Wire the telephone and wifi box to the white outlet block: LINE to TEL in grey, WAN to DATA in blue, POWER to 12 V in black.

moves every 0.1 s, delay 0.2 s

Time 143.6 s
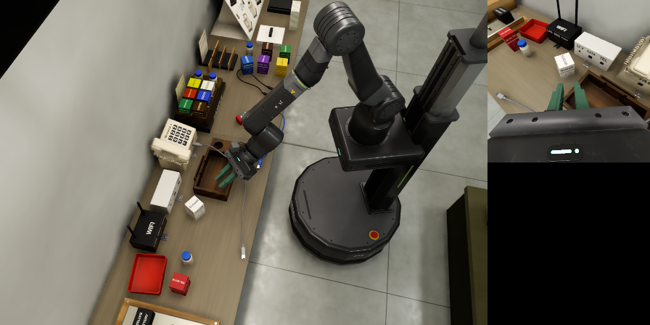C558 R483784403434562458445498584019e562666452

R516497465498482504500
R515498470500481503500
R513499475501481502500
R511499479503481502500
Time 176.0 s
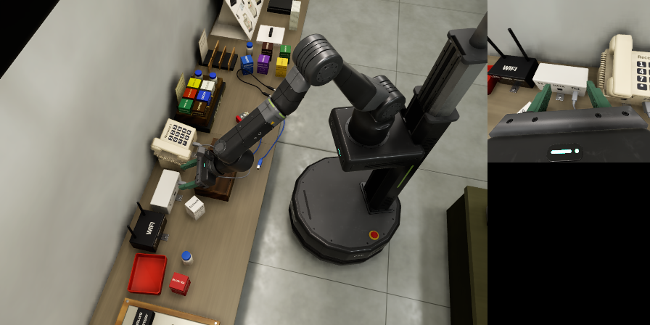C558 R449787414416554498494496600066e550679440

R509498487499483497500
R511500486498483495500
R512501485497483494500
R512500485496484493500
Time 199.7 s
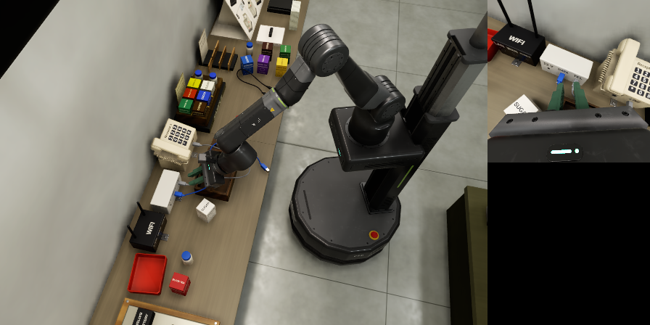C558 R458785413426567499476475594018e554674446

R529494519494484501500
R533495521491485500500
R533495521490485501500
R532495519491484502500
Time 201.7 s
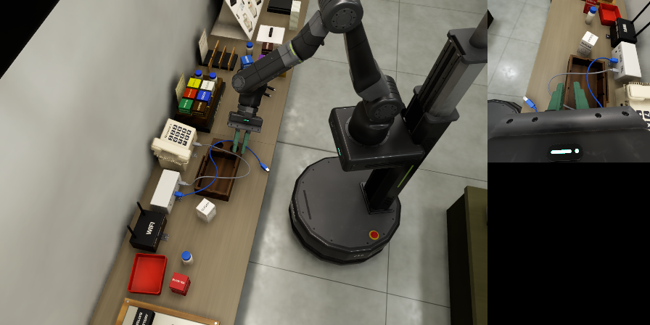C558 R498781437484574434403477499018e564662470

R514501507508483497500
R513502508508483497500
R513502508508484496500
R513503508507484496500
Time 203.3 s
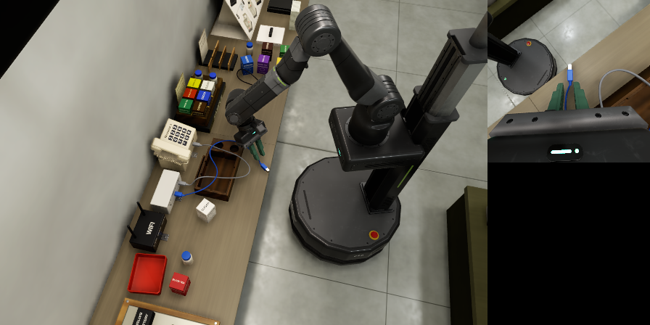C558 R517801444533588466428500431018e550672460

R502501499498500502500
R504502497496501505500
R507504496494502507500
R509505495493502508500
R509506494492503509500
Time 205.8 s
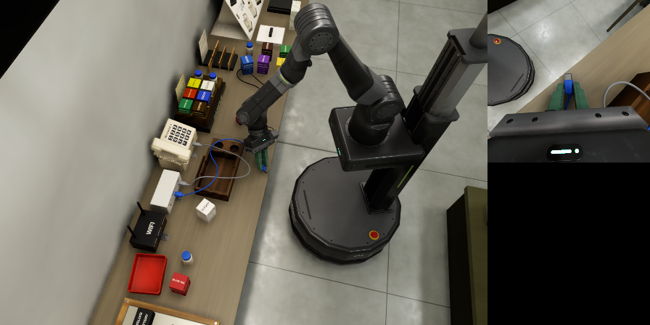C558 R519809438513585449427474437018e549673462

R501500500500500500496
R501500500500500500508
hold
R500499500500500500508
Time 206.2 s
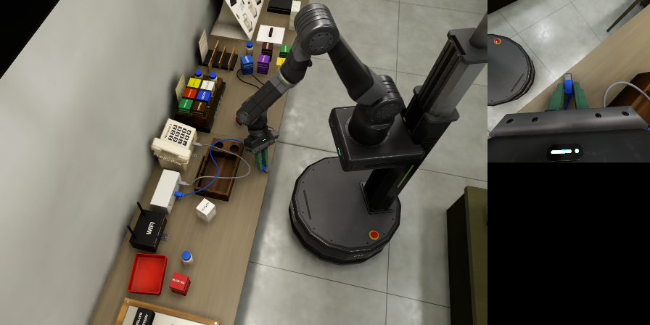C558 R519809437514585449427474437016e549673462

hold
R501499500501500499500
R500499500505500495500
R499499500508500490500
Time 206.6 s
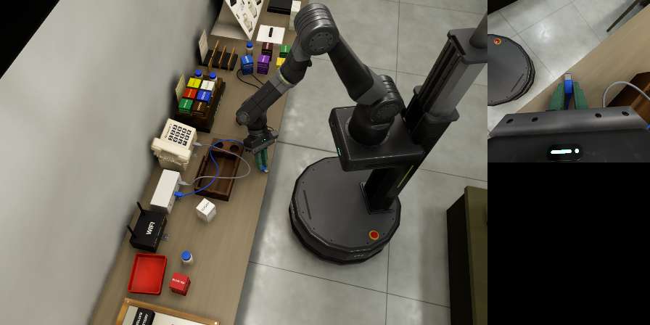C558 R519809437514585450426475437016e549673462

R499500500510500488508
R500501500511500488500
R501501500509500490500
R501502499507500492500
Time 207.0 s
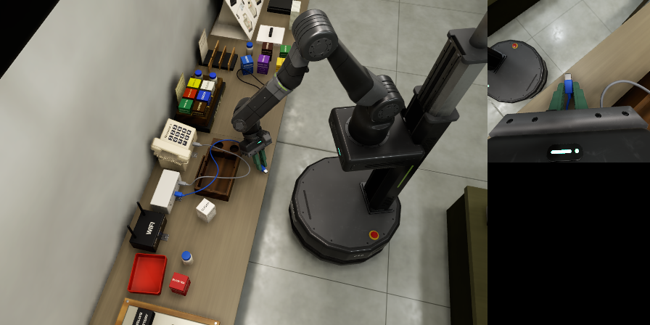C558 R518809437529588462424497435015e548675457

R501503500503500497500
R500503500499500502500
R501504501497500504500
R501504501497500504500
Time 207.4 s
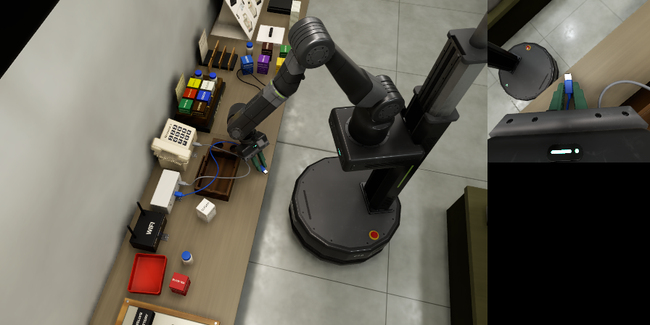C558 R518809437534588466424504435015e546677455

hold
R501502500
hold
hold
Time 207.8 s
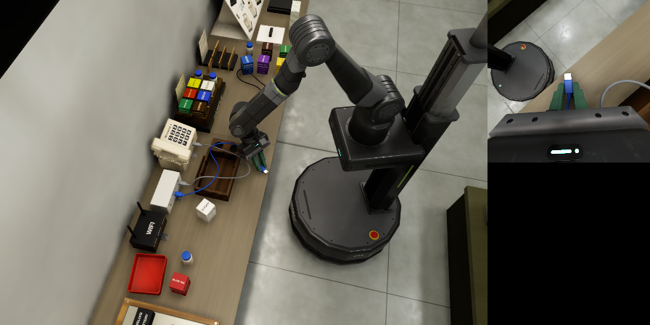C558 R519810437531588464424500435015e546677456

R501501500500500500490
R501499500
hold
hold
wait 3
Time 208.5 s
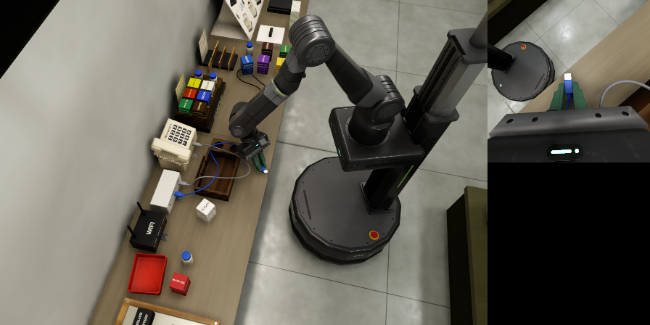C558 R519810437531588464424500435014e546677455

hold
R501489500499501501500
R501477500498502502500
R500467500497507502500
R499463499495512502500
R498464498493514503500
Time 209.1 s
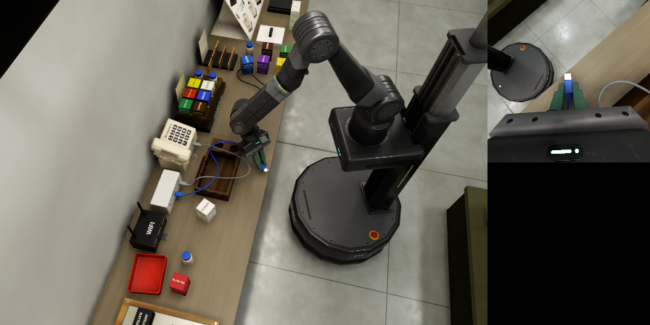C558 R519804437528588462422498437014e553671458

R497469496492516503500
R497472494492517502500
R497473492492517502500
R497474490491517503500
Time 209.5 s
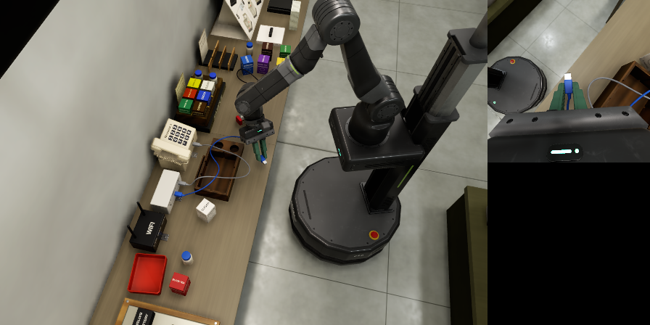C558 R517789436514584448410489457014e564662464

R497475487491517503500
R496477484491516502500
R496479482491516502500
R496481480490516502500
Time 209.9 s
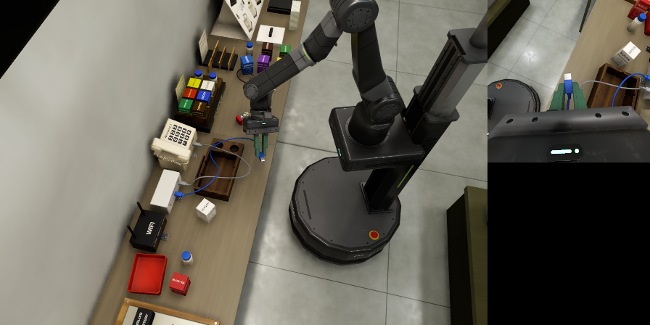C558 R515778431496577436403482484014e575657467

R496483478490516501500
R495486476491517501500
R495489474491517500500
R495493473491517499500
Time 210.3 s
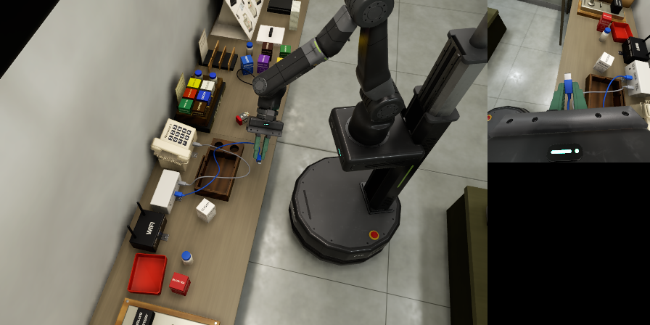C558 R513770421478567429403479511014e582654466

R494496473492517498500
R494498473493517497500
R494501472493517497500
R494503471494517496500
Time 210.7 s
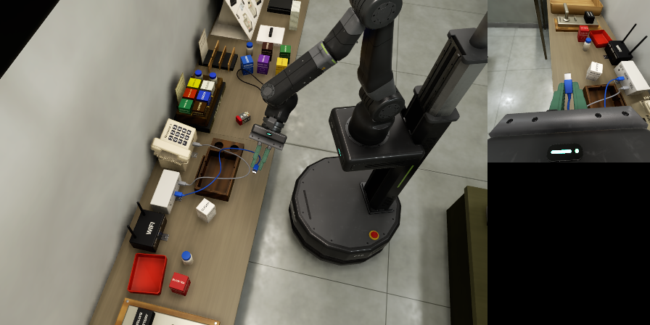C558 R511768411463560429408483535014e583654464

R492504469495517495500
R488507463498515496500
R484510457502513498500
R481512455505511500500
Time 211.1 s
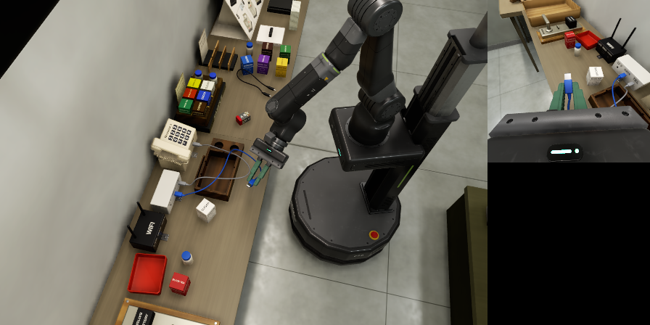C558 R507769398448557436419493559014e581655457

R478512456507509502500
R473512459507509503500
R468512462506510504500
R461509469504513505500
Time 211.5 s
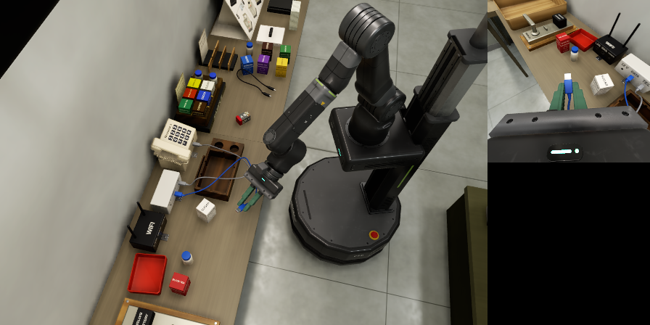C558 R497776376437561451432488572014e573663439

R457506476503515505500
R457504487500517502500
R460502497497518500500
R465500504496518499500
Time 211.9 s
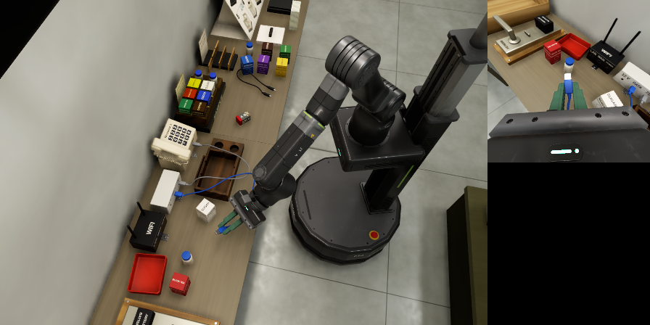C558 R480780363426560469449480584014e565675426

R470500506495518497500
R474503508494517496500
R477505509494517495500
R481506507495517494500
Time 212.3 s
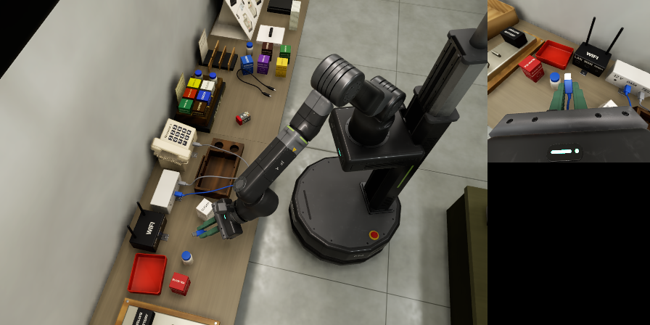C558 R465781364422562487474487596014e557682423

R484506505496517494500
R487507505496518496500
R488508505496518498500
R487516505497516500500
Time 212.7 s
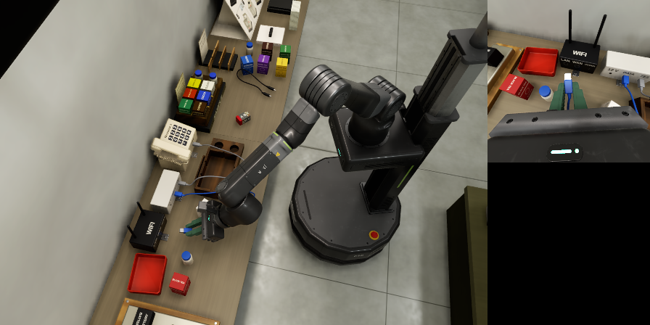C558 R457785366426568502499496600014e551690420

R486525506498513501500
R489525505499508501500
R493519503500503501500
R498509502
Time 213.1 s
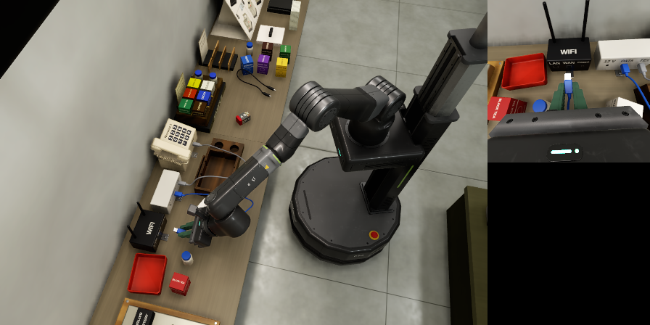C558 R451794369429569516521500598014e546701416

R500502501
hold
hold
hold
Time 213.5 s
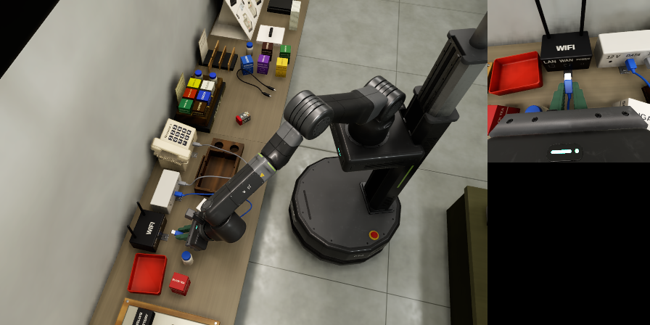C558 R449798369429568516522500598014e545703415

hold
R501498502
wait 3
R499501501499501497500
R497503501498501494500
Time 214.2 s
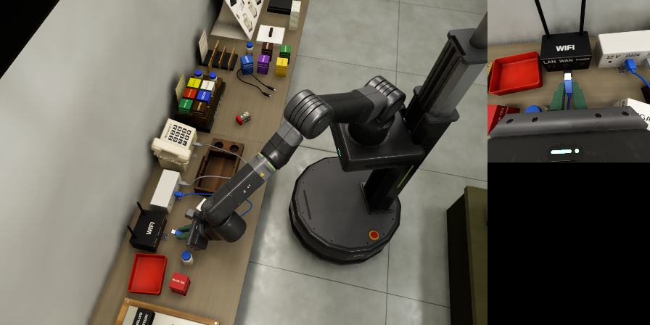C558 R449797369429568516522500598014e545703415

R494505502497500492500
R493507502497500489500
R493508502497500487500
R492509502496500487500
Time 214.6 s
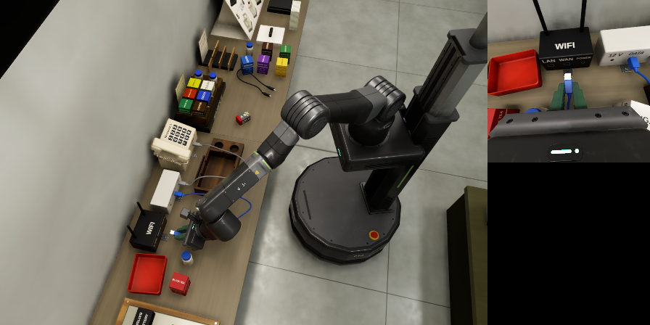C558 R447799369436575515523500597014e541706418

R492507502496500488500
R492506503497499490500
R491502502498499495500
R491500503499500498500
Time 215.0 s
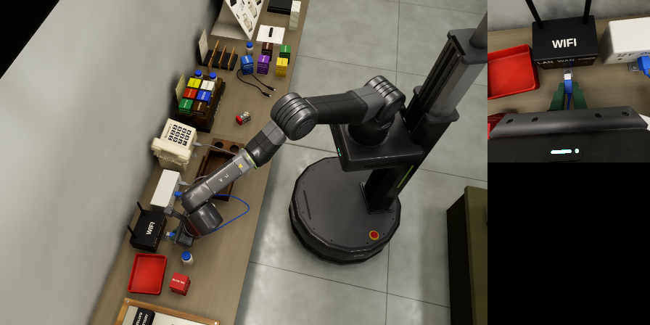C558 R444803370451587511523500597014e534713421

R495499503
hold
hold
hold
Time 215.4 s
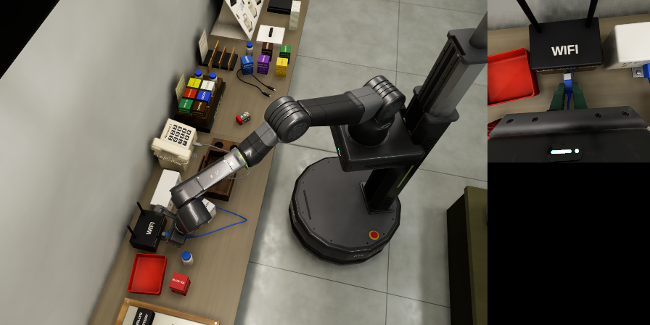C558 R440804371455589510523501597014e532716422

R498499501
R496499501500500501500
R496499502
R496498502
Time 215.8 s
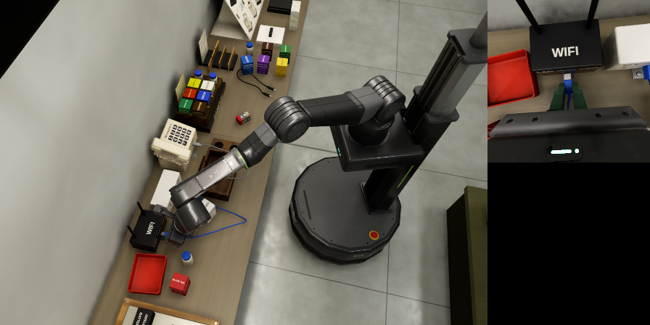C558 R439804371454588510523501597014e532717422

R495498502
R495498502
R496498501
hold
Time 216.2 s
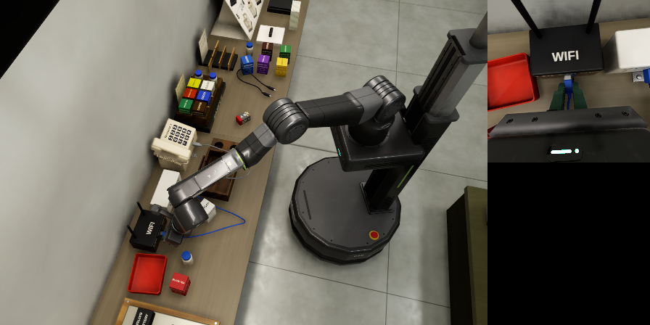C558 R438804371454588510523500597014e531719422

hold
R495498502
R492499502500500502500
R490499503
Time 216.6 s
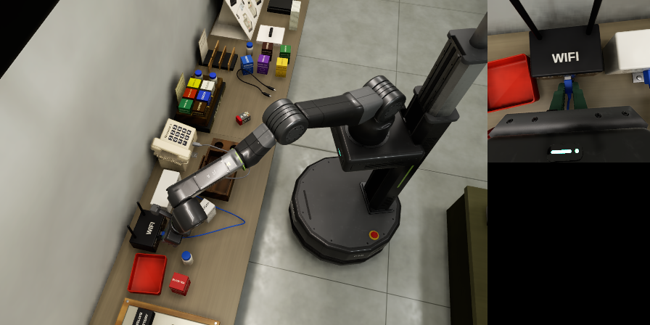C558 R437804371455589510523500597014e531720422

R490499503
R491499503500499503500
hold
hold
